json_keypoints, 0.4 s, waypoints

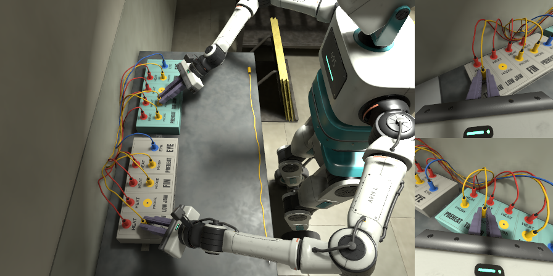R 676 -103 78, 76 32 -57, 39 -92 0, 12. L 670 381 77, 76 -30 -57, -37 -93 0, 12. Base. Camera 490 661 971, 1 -55 -83, -100 -3 1
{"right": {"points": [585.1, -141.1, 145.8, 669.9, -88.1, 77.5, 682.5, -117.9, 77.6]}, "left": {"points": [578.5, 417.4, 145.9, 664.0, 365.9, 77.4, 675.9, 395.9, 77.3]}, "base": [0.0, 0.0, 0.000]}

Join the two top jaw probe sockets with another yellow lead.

{"right": {"points": [582.9, -141.3, 147.5, 665.0, -81.3, 79.5, 683.4, -124.9, 79.6]}, "left": {"points": [577.9, 416.6, 149.4, 661.3, 358.8, 81.1, 678.4, 402.9, 81.1]}, "base": [-0.7, 0.0, 0.000]}
